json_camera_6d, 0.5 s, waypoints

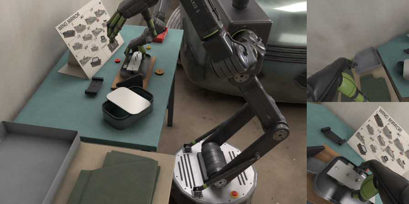R -91 -220 1691, -1 77 64, -98 -12 13, 51, tips 15 14 124, 24 80 126, 6 80 125, -10 43 56, -22 42 51. L -57 -191 922, -1 77 63, 100 -5 7, 96, tips 15 12 123, 21 -106 124, 4 -106 125, -13 -107 122, -28 -104 102. Base. Camera 1791, 1 -77 -63
{"right": {"position": [-0.091, -0.220, 1.691], "rotation": [-0.178, 0.625, -0.760, -0.984, -0.122, 0.130], "gripper": 0.051, "thumb": [0.015, 0.014, 0.124], "index": [0.024, 0.080, 0.126], "middle": [0.006, 0.080, 0.125], "ring": [-0.010, 0.043, 0.056], "little": [-0.022, 0.042, 0.051]}, "left": {"position": [-0.057, -0.191, 0.922], "rotation": [-0.088, -0.633, 0.769, 0.996, -0.051, 0.072], "gripper": 0.096, "thumb": [0.015, 0.012, 0.123], "index": [0.021, -0.106, 0.124], "middle": [0.004, -0.106, 0.125], "ring": [-0.013, -0.107, 0.122], "little": [-0.028, -0.104, 0.102]}, "base": [0.000, 0.000, 0.000]}

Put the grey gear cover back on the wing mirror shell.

{"right": {"position": [-0.091, -0.216, 1.692], "rotation": [-0.177, 0.624, -0.761, -0.984, -0.122, 0.129], "gripper": 0.036, "thumb": [0.017, 0.036, 0.120], "index": [0.023, 0.068, 0.124], "middle": [0.006, 0.068, 0.123], "ring": [-0.010, 0.043, 0.056], "little": [-0.022, 0.042, 0.051]}, "left": {"position": [-0.057, -0.191, 0.922], "rotation": [-0.088, -0.633, 0.769, 0.996, -0.050, 0.072], "gripper": 0.096, "thumb": [0.015, 0.012, 0.123], "index": [0.021, -0.106, 0.124], "middle": [0.004, -0.106, 0.125], "ring": [-0.013, -0.107, 0.122], "little": [-0.028, -0.104, 0.102]}, "base": [0.000, 0.000, 0.000]}
